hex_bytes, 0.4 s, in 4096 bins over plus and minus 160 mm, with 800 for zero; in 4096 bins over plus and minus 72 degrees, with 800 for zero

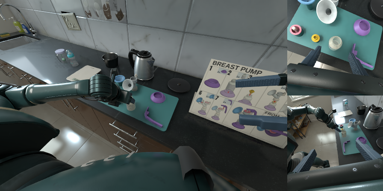R 225 182 166, -79 45 41, 45 -1 89, 110. L -91 396 359, 18 84 51, 95 -1 -33, 76. Base. Head 19 46. Camera 528, 0 72 70, 100 0 0

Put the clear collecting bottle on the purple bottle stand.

8008008008008008000007F87FF8FC8008008004F7800800800800800
